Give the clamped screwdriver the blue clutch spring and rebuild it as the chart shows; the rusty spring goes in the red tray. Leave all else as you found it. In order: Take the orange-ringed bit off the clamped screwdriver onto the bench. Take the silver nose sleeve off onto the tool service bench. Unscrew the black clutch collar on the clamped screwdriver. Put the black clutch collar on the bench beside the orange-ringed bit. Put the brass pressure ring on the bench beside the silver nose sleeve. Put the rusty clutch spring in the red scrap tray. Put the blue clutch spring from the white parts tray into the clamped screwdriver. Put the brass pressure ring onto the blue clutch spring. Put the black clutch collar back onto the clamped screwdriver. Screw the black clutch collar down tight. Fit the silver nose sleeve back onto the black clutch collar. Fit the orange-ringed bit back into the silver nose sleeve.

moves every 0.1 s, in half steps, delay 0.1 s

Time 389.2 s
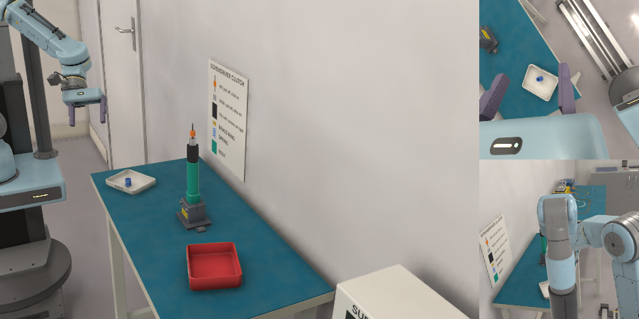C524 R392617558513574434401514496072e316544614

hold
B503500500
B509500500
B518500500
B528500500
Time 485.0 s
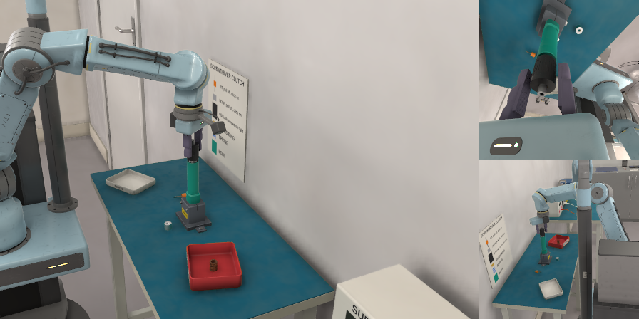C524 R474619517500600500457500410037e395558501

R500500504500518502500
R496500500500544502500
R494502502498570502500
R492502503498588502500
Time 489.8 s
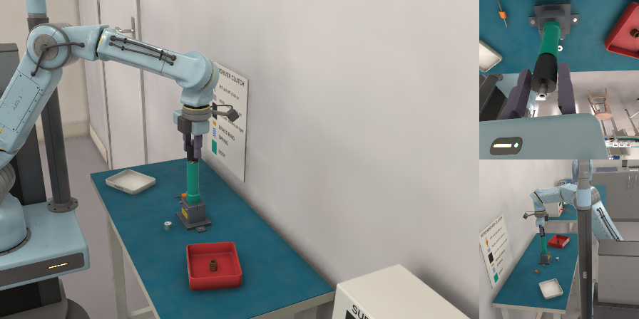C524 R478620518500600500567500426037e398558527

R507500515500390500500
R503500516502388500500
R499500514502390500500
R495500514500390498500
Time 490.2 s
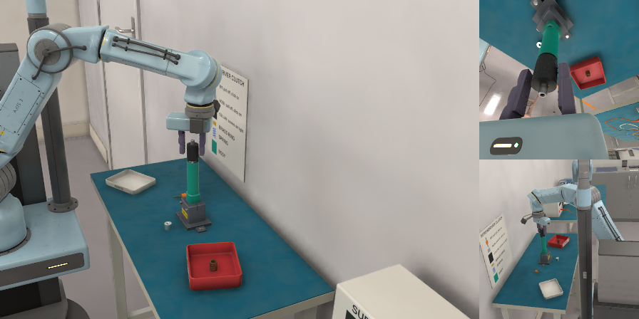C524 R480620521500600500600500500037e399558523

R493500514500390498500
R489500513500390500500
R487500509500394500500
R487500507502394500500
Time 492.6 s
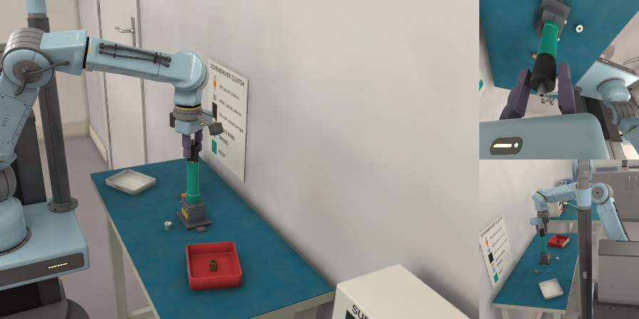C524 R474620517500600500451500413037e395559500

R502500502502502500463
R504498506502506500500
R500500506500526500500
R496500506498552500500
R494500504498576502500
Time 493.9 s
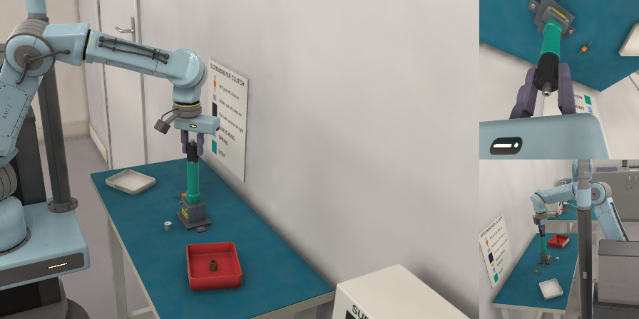C524 R473619523501600500409501542027e393555510

R508502505500604504500
R510502503500604504500
R510502501500606504500
R510504499500604504500
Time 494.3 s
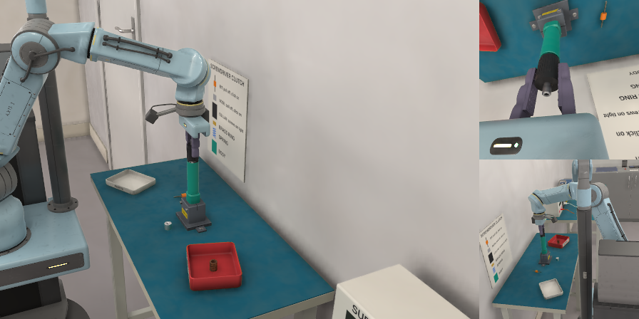C524 R475619524501600500467500594027e394556515

R510504497500606502500
R511504493500608502500
R511504491500610504500
R509504489500612504500
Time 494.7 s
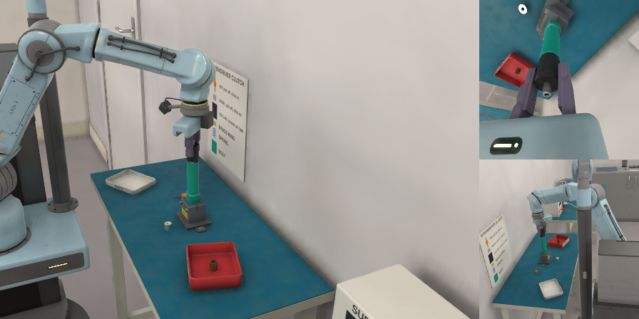C524 R477619524501600500544500590027e396556519

R507504486500610504500
R503504486500610504500
R501504486500608504500
R499504486502608504500
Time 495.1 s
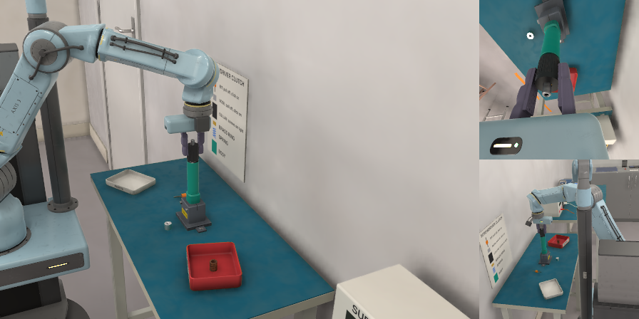C524 R479619522501600500596499527027e398557522

R497504486502610504500
R493504485500610504500
R493504487500608504500
R491504489500610504500
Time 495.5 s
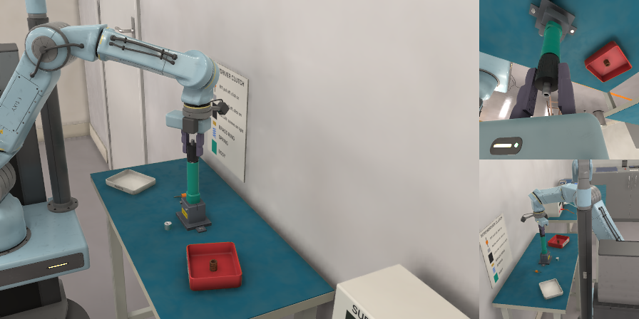C524 R479620519501600500585499448027e398557525

R489504491500610504500
R488504495500608502500
R488504497502604502500
R488504499502592504500
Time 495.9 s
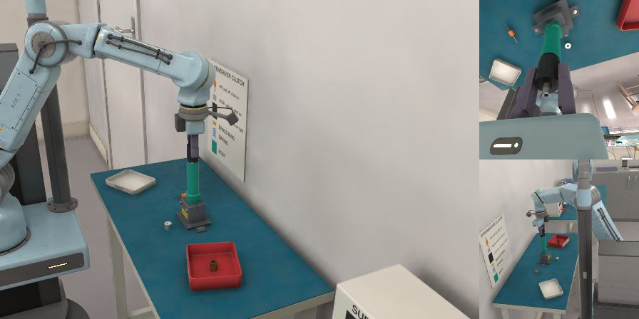C524 R476620518501600500519499402027e396556529

R490504499502576504500
R494504500502546502500
R498504500502518502500
hold
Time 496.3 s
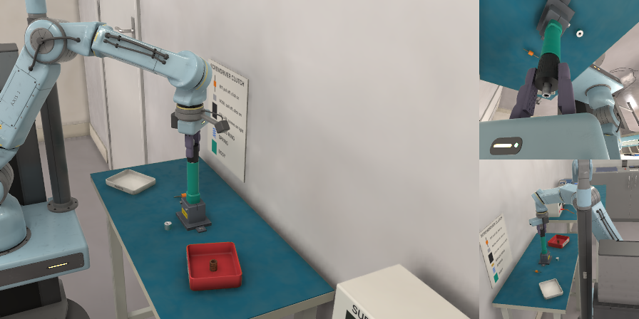C524 R475620518501600500465500406027e395556533

hold
R498502496502498502510
R498502494502494502500
R501502492502474502500
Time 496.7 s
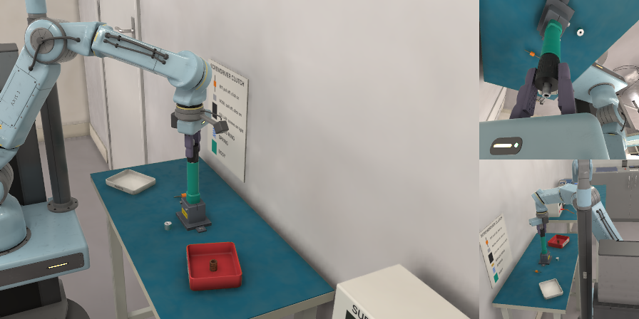C524 R474620518501600500463500407027e395556533

R506500496500448500500
R510500499500422500500
R514500501502404500500
R516500503502398500500
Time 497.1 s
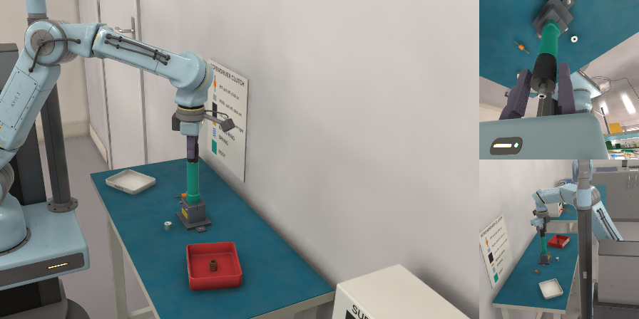C524 R475620517500600500499500400037e396556530

R514500507502396498500
R511500509500394498500
R511500511500392498500
R509500513502390500500
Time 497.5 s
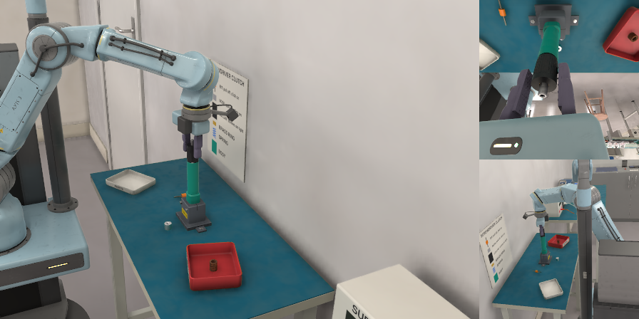C524 R478620518500600500570500429037e398557526

R505500514500390500500
R501500516500390498500
R499500516502392498500
R495500514502390500500
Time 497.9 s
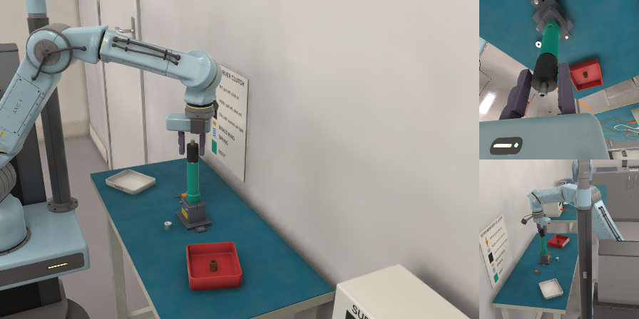C524 R480620521500600500600500504037e399558523

R493500514500392500500
R489500513500390498500
R487500509500390498500
R486500505500392498500
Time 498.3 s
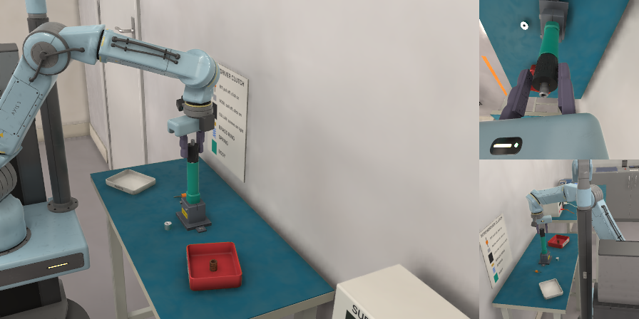C524 R478620524500600500564500577037e398557519

R486500505502394500500
R486500501502394500500e489494491
R486500497500396500500e487494491
R484498495500396498500
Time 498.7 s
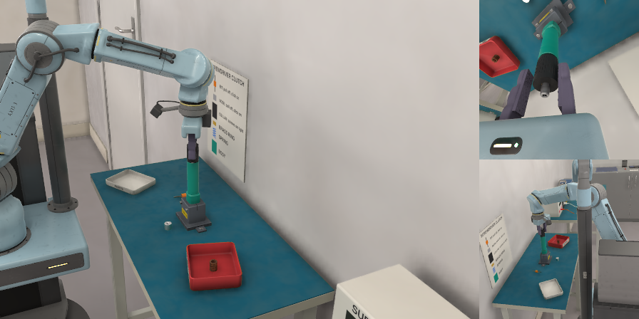C524 R475620525500600501488499599037e396556516

R487498491502396498500
R489500489500396498500
R493502487500398498500
R493500487502400500500
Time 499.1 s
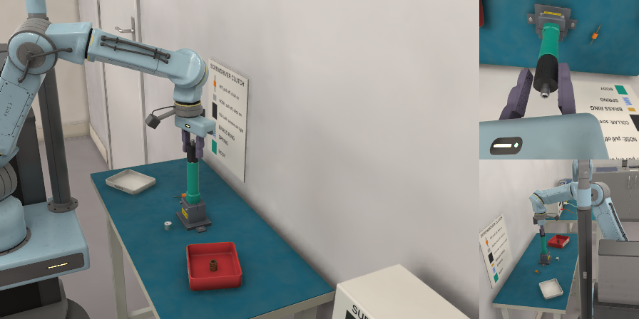C524 R472620523500600500421500562037e393555512

R497500486502400500500
R499500486500400498500
R501500486500400498500
R503500486500402500500
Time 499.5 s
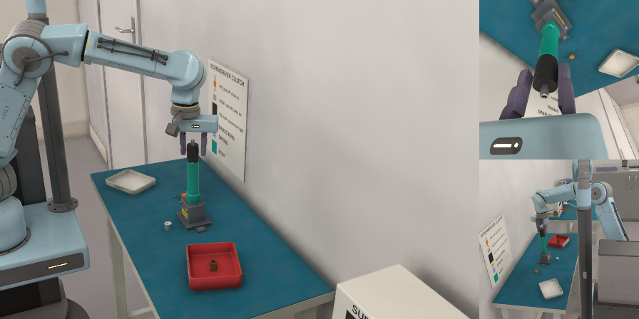C524 R472620520500600500400500490037e392556507

R507500488502416500500
R507500492502434500500
R502500496500462500500
hold
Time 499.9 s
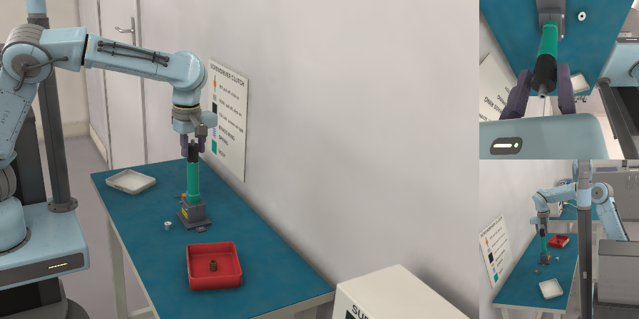C524 R473620518500600500426500433037e394557503

R500500498
hold
R500500500500500500463
R502500502
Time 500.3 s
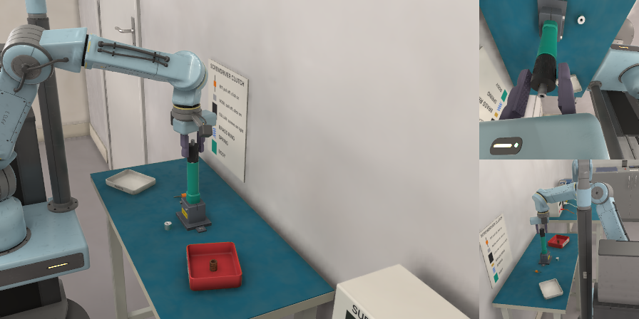C524 R473620518500600500430500429037e394557502

R504500504500504500500
R502502504500524500500
R496502502500548500500
R496502506500574500500
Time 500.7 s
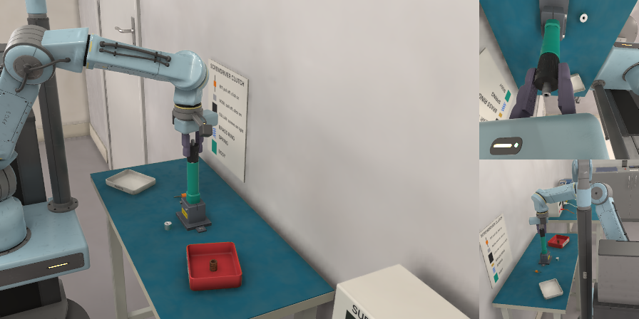C524 R473620519500600500425500434027e394558503

R495502508498594502500
R497502508498604502500
R499502510498606502500
R501502508498606502500
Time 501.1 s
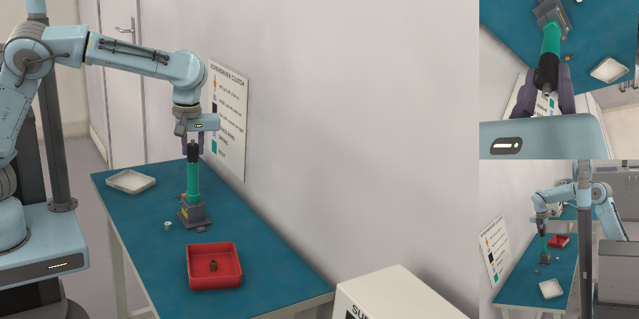C524 R472620521500600501400500493027e393556507

R503502508498606504500
R506502506498606504500
R508502507500606504500
R508502505500604504500
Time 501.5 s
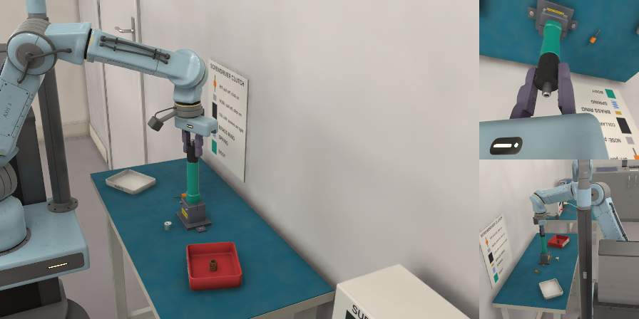C524 R473620523501600500425501566027e393555512

R510502503500604504500
R510504501500606504500
R510504499500606504500
R510504495502604504500
